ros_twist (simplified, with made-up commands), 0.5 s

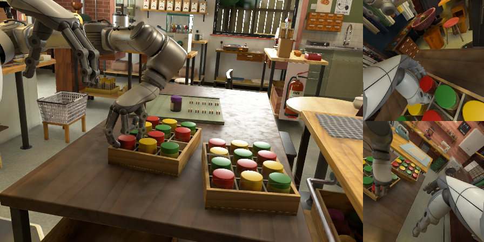R 616 -293 253, 0 0 -100, 100 0 0, 104, tips 9 -10 133, 25 112 135, 6 113 135, -11 113 131. L 674 -110 65, 0 1 -100, 61 80 1, 52, tips 13 -16 134, 26 -84 135, 7 -84 135, -11 -43 69. Base. Camera 938 -800 365, -17 93 -32, 98 20 6

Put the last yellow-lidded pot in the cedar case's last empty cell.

right_twist: {linear: {x: 0.000, y: 0.000, z: 0.000}, angular: {x: 0.00, y: 0.00, z: 0.00}}
right_gripper: {position: 0.104}
right_thumb: {thumb_x: 0.000, thumb_y: 0.000, thumb_z: 0.000}
right_index: {index_x: 0.000, index_y: 0.000, index_z: 0.000}
right_middle: {middle_x: 0.000, middle_y: 0.000, middle_z: 0.000}
right_ring: {ring_x: 0.000, ring_y: 0.000, ring_z: 0.000}
left_twist: {linear: {x: -0.005, y: 0.020, z: 0.055}, angular: {x: 0.00, y: 0.00, z: -0.04}}
left_gripper: {position: 0.052}
left_thumb: {thumb_x: 0.000, thumb_y: 0.000, thumb_z: 0.000}
left_index: {index_x: 0.000, index_y: 0.000, index_z: 0.000}
left_middle: {middle_x: 0.000, middle_y: 0.000, middle_z: 0.000}
left_ring: {ring_x: 0.000, ring_y: 0.000, ring_z: 0.000}
cmd_vel: {linear: {x: 0.000, y: 0.000}, angular: {z: 0.000}}
